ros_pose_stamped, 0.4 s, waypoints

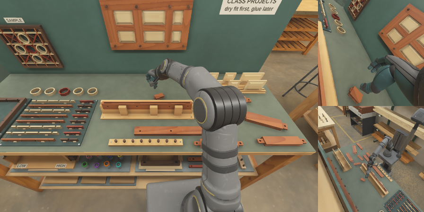R 624 136 997, 15 7 -99, 88 44 17, 42, tips 13 12 104, 20 67 105, 5 67 105. Base. Head -5 48. Camera 20 153 1493, 66 -6 -74, -9 -100 0
pose: {position: {x: 0.6242, y: 0.1363, z: 0.9973}, orientation: {x: 0.527, y: 0.846, z: 0.071, w: 0.046}}
gripper: {position: 0.0422}
thumb: {thumb_x: 0.0127, thumb_y: 0.0121, thumb_z: 0.1042}
index: {index_x: 0.0199, index_y: 0.0669, index_z: 0.1051}
middle: {middle_x: 0.0052, middle_y: 0.0668, middle_z: 0.1049}
base: {forward: 0.0000, left: 0.0000, turn_left: 0.000}
head: {pan: -0.086, tilt: 0.839}

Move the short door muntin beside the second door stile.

pose: {position: {x: 0.6244, y: 0.1360, z: 0.9972}, orientation: {x: 0.527, y: 0.846, z: 0.071, w: 0.046}}
gripper: {position: 0.0423}
thumb: {thumb_x: 0.0128, thumb_y: 0.0118, thumb_z: 0.1042}
index: {index_x: 0.0199, index_y: 0.0674, index_z: 0.1051}
middle: {middle_x: 0.0052, middle_y: 0.0669, middle_z: 0.1048}
base: {forward: 0.0292, left: 0.0130, turn_left: -0.081}
head: {pan: -0.088, tilt: 0.839}
